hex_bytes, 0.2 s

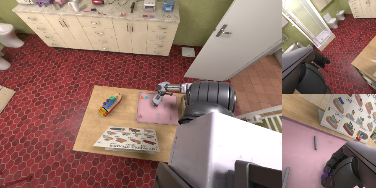R 160 947 326, 1 100 0, -58 0 -81, 9, tips 15 34 124, 21 59 125, 5 57 125, -11 40 60, -27 38 55. L -181 282 -306, 0 100 0, 94 0 -35, 96, tips 15 12 123, 26 -105 124, 5 -106 125, -16 -106 122, -40 -102 103. Base. Head -69 65. Camera 980, 0 91 42, 100 0 0

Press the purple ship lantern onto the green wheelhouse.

6B98C771D8038028F3FFF8008008008008008008008008007FF80D7E78008077F3800800800800800800000800800800800800800800800800800800800800800800800800800800800
